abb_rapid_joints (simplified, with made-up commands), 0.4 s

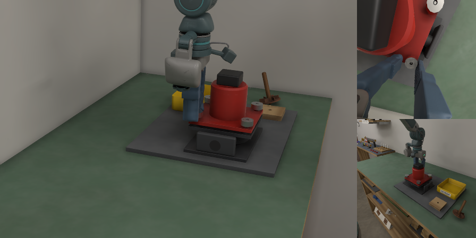R joints -18 47 88 0 46 -4, 622 188 87, -1 0 -100, -37 93 0, 34. Torso joints 256. Camera 40 1086 488, 53 -77 -36, -82 -58 4
MoveAbsJ [-17.7,46.7,87.6,-0.1,45.8,-3.8], v10, fine, tool0;
g_MoveTo 33.8;
Set_torso [256.0];

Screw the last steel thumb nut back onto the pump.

MoveAbsJ [-17.7,45.0,91.0,0.1,43.8,-50.9], v40, fine, tool0;
